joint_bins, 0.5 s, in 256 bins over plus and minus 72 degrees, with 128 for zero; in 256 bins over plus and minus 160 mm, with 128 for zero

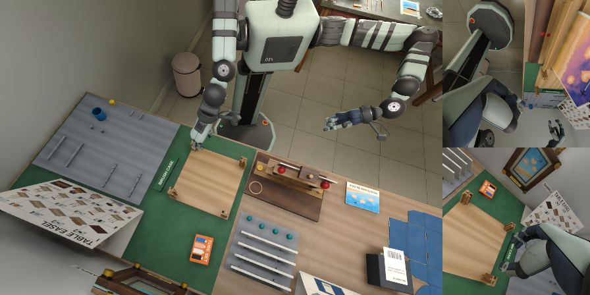R joints 160 6 -7 116 20 -21 25, 465 -330 279, -15 12 -98, 69 -70 -19, 37, tips 13 14 104, 20 65 105, 5 64 105, -8 34 56. L joints 118 58 63 106 31 -50 108, 469 112 306, 27 -96 -6, 54 10 84, 0, tips 18 -37 68, 14 -40 105, 5 -37 63, -8 -34 56. Torso joints 764. Base. Camera 806 -331 962, -41 7 -91, 11 99 3

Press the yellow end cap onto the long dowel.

129 146 102 135 124 148 110 121 128 128 128 128 128 128 128 128 128 128 128 128 128 128 128 128 128 128 128 0 128 128 128 128 128 128 128 128 128 128 128 128 128 128 128 128
